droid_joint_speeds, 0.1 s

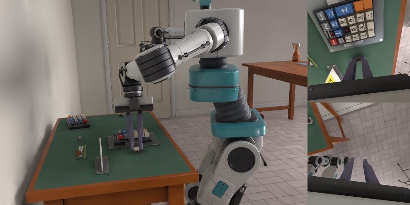R joints 101 91 -99 123 -89 92 -143, 327 -411 912, 0 0 -100, -9 -100 0, 33. L joints 67 63 -89 130 67 -98 -6, 302 312 802, -8 28 -96, -96 -26 0, 17. Torso joints 336. Base. Camera 71 1297 1181, 16 -96 -22, -99 -16 -4

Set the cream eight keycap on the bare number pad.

[-0.01, 0.00, -0.01, 0.00, -0.01, -0.01, 0.00, 0.74, 0.21, -0.76, -0.49, -0.37, 0.03, -0.56, 0.51, 0.87, 0.003, 0.000, 0.000, 0.00]
